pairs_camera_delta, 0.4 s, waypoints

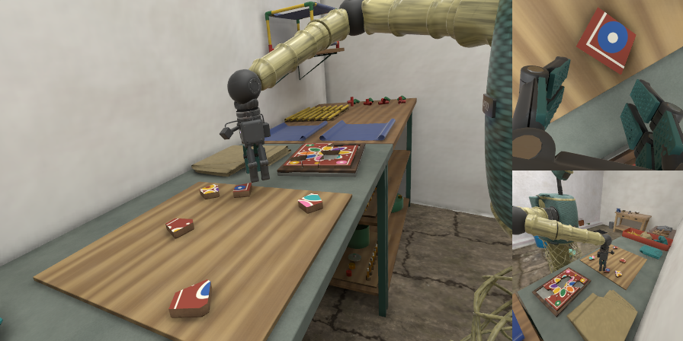R 2 2 881, 14 94 32, -18 -29 94, 69. Base. Camera 344, -13 -94 -31

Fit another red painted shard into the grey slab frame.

position x=-34 y=+18 z=-5 rotation rx=-0.3 ry=-1.2 rz=+0.1 | base forward=+0 left=+0 turn_left=+0.0
